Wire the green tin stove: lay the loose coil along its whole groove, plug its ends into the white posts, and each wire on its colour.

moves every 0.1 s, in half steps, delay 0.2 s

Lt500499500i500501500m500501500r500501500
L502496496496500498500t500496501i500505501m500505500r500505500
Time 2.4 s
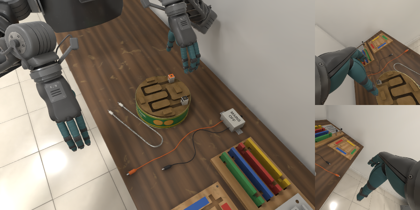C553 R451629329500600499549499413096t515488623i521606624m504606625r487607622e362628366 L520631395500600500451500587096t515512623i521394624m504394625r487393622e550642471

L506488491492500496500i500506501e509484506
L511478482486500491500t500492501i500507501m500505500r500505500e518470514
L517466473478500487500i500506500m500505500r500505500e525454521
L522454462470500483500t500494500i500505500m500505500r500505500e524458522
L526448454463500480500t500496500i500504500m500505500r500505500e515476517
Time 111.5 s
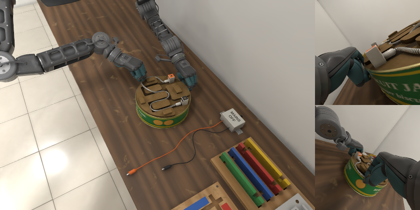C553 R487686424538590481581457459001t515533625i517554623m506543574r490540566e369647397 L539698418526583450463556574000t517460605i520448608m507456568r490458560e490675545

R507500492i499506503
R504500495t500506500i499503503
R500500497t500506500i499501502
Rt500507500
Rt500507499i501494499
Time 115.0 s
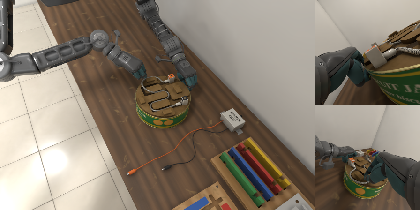C553 R489679421543590502571467438000t514541624i517553626m506544568r490541560e367646397 L539698417526583450463556574000t517460605i519448607m507456568r490458560e489674545

R509502516470516503500m500500505 Lt501494497i501506496m500500501r500500501
R511502519464518502500i499511499m500500502 Lt502488493i503512492m500500499r501500500
R511500519464518502500m500500501e557520527 Lt502486492i503513491m500500498r500500498
R510500517471514501500t500499500i500501500 Lt503485491i504514490m500500497
R507500510478510501500 Lt503485491i503514490m500500497r500499497
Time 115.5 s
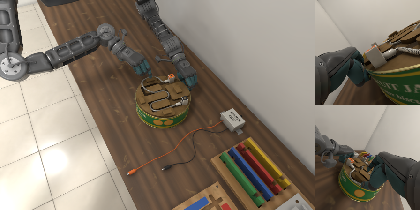C553 R491679424541588477565454439027t515518624i515576626m506544574r490540566e376651402 L539698417526583450463556574000t517459605i519449607m507456567r490458560e489674545

R504502505488506501500i500499500 Lt503484491i503515490r500499498
R500504503494504499500t500501500 Lm500499498r500499498
R500510500496502498500
R500518500496502498500 Lt503487491i503513490m500499498r500499498
R500524500496504495500 Lt502492495i502509494m500499497r500499498
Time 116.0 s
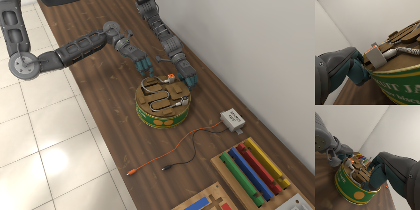C553 R492679425538584462560446441027t515518624i515576626m506544574r490540566e383653406 L540698417526583450463557574000t517458606i520449608m507455563r490457556e489675545

R499526498495504494500 Lt501497497i501504497r500499498
R502524496495504494500 Lt501501499i501500499
R504516495 Lt501501499m500501503r500501502
R504506495499502498500 Lm500502505r500502504
R502496493 Lm500501505r500502505
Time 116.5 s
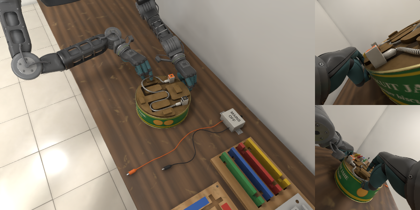C553 R493685425540581458556441441027t515518624i515576626m506544574r490540566e383656408 L540698417526583450463556574000t517460605i520449607m507454560r490456554e489675545

R504488495 Lm500501504
R502486496501500502500
R500488497502500503500e506492491 Lt500499500r500500501
R500490497 Lm500500501
Lr500500501
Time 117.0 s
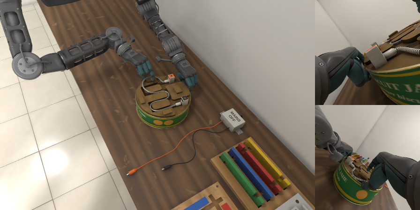C553 R494683424540581458556442441027t515518624i515576626m506544574r490540566e384656408 L540698418526583450463556574000t517460605i520448607m507456567r490458559e489674545

hold
R499500498
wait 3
R498498501501500502500t500504501i500495500 Lt501498500i500502500
R497496502504500505500
R497496502505500504500t500505500i500494500 Li500502499
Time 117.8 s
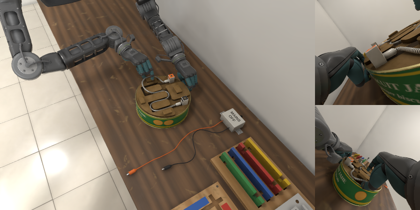C553 R494682423539582458556442441027t515518624i515576626m506544574r490540566e384655407 L540698418526583450463556574000t517460605i520448607m507456568r490458560e490675545

R498496501505500504500t500506500i500494500
R497496502504500505500t500506500i500494500
R497496502504500505500t500505500i500494500
R498496501504500505500t500506500i500494500
R497498500505500504500t500506500i500494500 Li500501499
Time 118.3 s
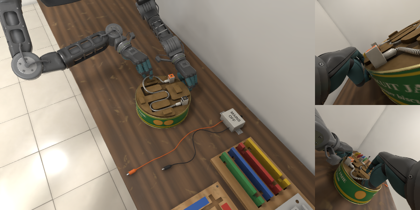C553 R493681424536585461559447439014t515526625i515566626m506544574r490540566e385655407 L540698417526583450463556574000t517460606i520449608m507456568r490458560e490675545

R498498501505500504500t500505500i501494500
R497500502504500505500t500506500i501494500
R497502502504500505500t500506500i501494500
R497502502505500504500t500506500i501494500 Lt501496498i501504498m500500501
R498502501505500504500t500506499i501494499 Lt502490494i502510494m499500500
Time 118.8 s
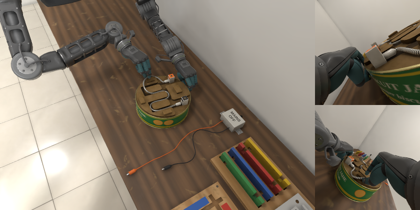C553 R493681425533587464560451437003t515533625i516558626m506544574r490540566e385655407 L540698417526583450463556574000t517460606i520448607m507456568r490458560e490675545

R498502501504500505500t500506499i501493498 Lt503484490i503515489m500500498r500500499
R499502498502500503500t500507499 Lm500500497r500499497
Lt502486492i503513491m500500497
R500500500t500506500 Lt502490495i502509494m500500497r500499497
Lt501493497i501507496r500499498
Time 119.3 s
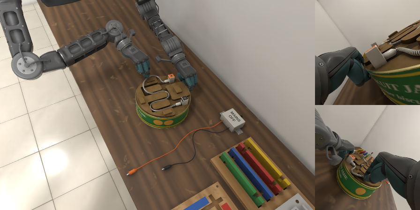C553 R492681425530590467562456435000t515541625i517551625m506544574r490540566e385655407 L540698417526583450463557574000t517459605i519449607m507456566r490458558e489675545

Rt500506499 Lm500499498
Lt501492496i500508495
Rt501510497 Lt502491495i498509495
Rt501513496i501491497m500500497r500501498 Lt502489493i498509493
Rt502517494i502487495r500500497 Lt503487492i500512491
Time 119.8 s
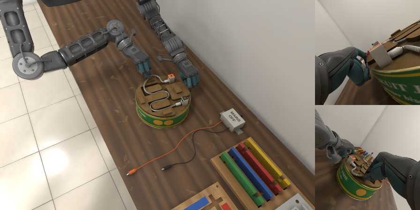C553 R493681425530590468562456435000t514543626i517552626m506544574r490540566e385655407 L541697418526583450462556573000t517458606i523450607m507455563r490457556e490675545

Rt502516495m500500497r500500497 Lt503486491i502514490
Rm500500497r500500497 Lt504485490i503515489
Rm500500497r500500497 Lt504487491i503513490m500499499r500500499
R502500499m500500497r500500497 Lt503492495i502508494m500499497r500499498
Rm500500497r500500497 Lt502497497i501504497
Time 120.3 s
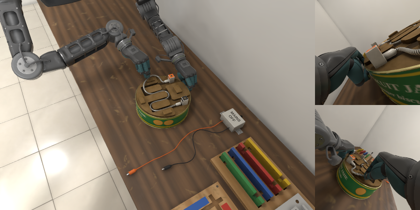C553 R492681425530590468562456435000t513544625i517553626m506544570r490540562e385655407 L539698417526583450463556574000t516458606i520450608m507455563r490457556e489675545

Rm500500497r500501497 Lt502501499i501500499m500500499
Rm500500497r500501497 Li501499499m500501503r500501502
Rm500500497 Lt501500500m500501505r500502504
Rm500500497r500501499 Lm500501505r500502504
Rm500500497r500501499 Lm500501504r500501503
